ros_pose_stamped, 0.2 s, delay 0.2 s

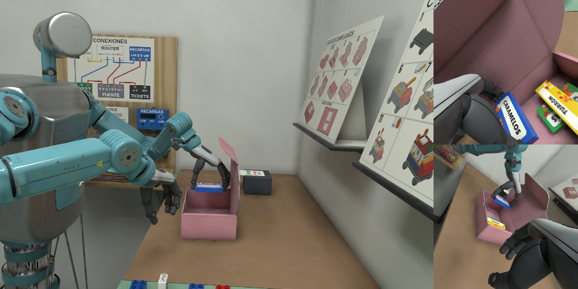R 448 -240 137, 10 14 -98, 56 81 18, 36, tips 15 21 125, 21 72 126, 4 72 126. L 560 64 109, 0 0 -100, -100 0 0, 86, tips 15 3 125, 22 -97 125, 4 -98 125. Base. Camera 547 -997 450, 3 98 -19, 100 -2 4
right_pose: {position: {x: 0.4482, y: -0.2402, z: 0.1374}, orientation: {x: 0.299, y: 0.950, z: 0.085, w: 0.028}}
right_gripper: {position: 0.0358}
right_thumb: {thumb_x: 0.0153, thumb_y: 0.0213, thumb_z: 0.1246}
right_index: {index_x: 0.0208, index_y: 0.0723, index_z: 0.1259}
right_middle: {middle_x: 0.0044, middle_y: 0.0720, middle_z: 0.1258}
left_pose: {position: {x: 0.5598, y: 0.0638, z: 0.1095}, orientation: {x: -0.706, y: 0.708, z: 0.001, w: 0.000}}
left_gripper: {position: 0.0855}
left_thumb: {thumb_x: 0.0152, thumb_y: 0.0028, thumb_z: 0.1248}
left_index: {index_x: 0.0216, index_y: -0.0971, index_z: 0.1251}
left_middle: {middle_x: 0.0038, middle_y: -0.0984, middle_z: 0.1252}
base: {forward: 0.0000, left: 0.0000, turn_left: 0.000}

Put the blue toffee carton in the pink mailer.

right_pose: {position: {x: 0.4482, y: -0.2401, z: 0.1375}, orientation: {x: 0.299, y: 0.950, z: 0.085, w: 0.028}}
right_gripper: {position: 0.0354}
right_thumb: {thumb_x: 0.0155, thumb_y: 0.0213, thumb_z: 0.1247}
right_index: {index_x: 0.0208, index_y: 0.0722, index_z: 0.1260}
left_pose: {position: {x: 0.5596, y: 0.0646, z: 0.0807}, orientation: {x: -0.709, y: 0.705, z: 0.000, w: 0.000}}
left_gripper: {position: 0.0705}
left_thumb: {thumb_x: 0.0152, thumb_y: -0.0132, thumb_z: 0.1258}
left_index: {index_x: 0.0211, index_y: -0.0841, index_z: 0.1264}
left_middle: {middle_x: 0.0037, middle_y: -0.0953, middle_z: 0.1253}
base: {forward: 0.0002, left: -0.0001, turn_left: 0.000}
